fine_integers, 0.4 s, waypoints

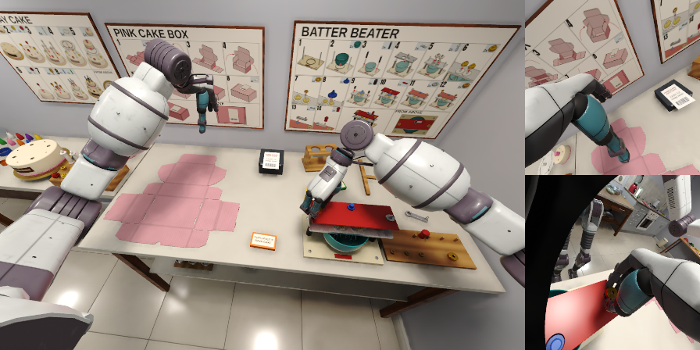R 499 -123 192, 0 0 -100, -67 74 0, 23, tips 21 34 153, 34 78 155, 9 77 154. L 743 287 348, 0 0 -100, -100 0 0, 119, tips 21 13 152, 30 -130 154, 6 -130 154. Base. Camera 107 10 748, 68 8 -73, 12 -99 0
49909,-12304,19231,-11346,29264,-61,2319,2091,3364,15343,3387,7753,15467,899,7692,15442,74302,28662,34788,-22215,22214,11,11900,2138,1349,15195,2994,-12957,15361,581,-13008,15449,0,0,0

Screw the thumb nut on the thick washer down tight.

49876,-12386,19260,-5998,30824,-86,562,2354,5374,14808,3287,7253,15267,901,7151,15176,74278,28665,34792,-22215,22215,0,11900,2134,1347,15195,2996,-12955,15362,581,-13005,15450,-4,2,1
